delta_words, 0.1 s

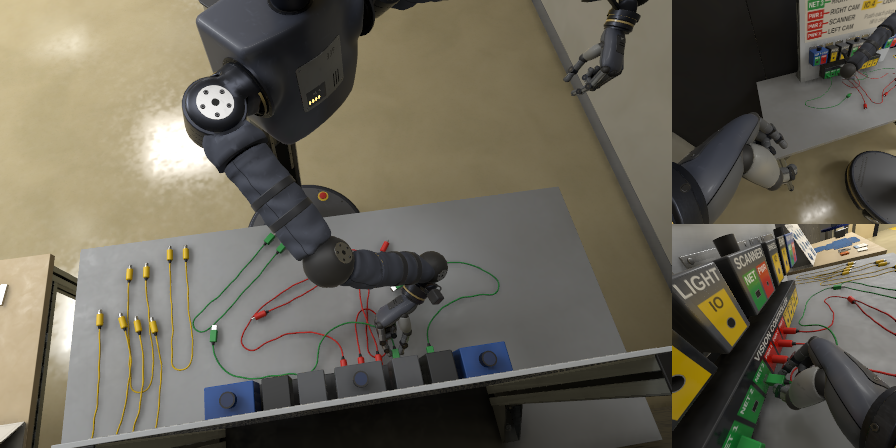R 146 1053 140, 12 63 -77, -99 5 -12, 3, tips 15 33 124, 16 57 125, 7 45 64, -10 43 57, -22 41 52. L 585 811 739, -46 88 -9, -18 0 98, 15, tips 15 -25 124, 15 -68 125, 7 -43 74, -10 -40 66, -22 -39 60. Base. Camera 1108, 1 91 41, 100 -1 0

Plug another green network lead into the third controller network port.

R right 5 up 1 near 10 tipnear 3 tipright 1 close 3t505535483i508465480m500500499r500501500l500500499 L near 1 tipaway 0 close 1t500501500i500500500m500500500r500500500l500500500 B500500500
